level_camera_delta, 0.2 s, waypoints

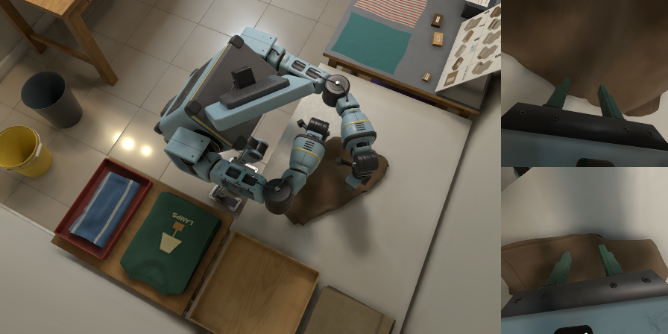R 196 1484 655, 0 100 -1, 64 1 77, 52. L 354 1483 521, -1 100 -1, 64 1 77, 53. Base. Camera 1543, -4 93 37, 100 4 0

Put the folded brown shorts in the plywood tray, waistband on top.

R505502505501504500500 L503502495500504499503
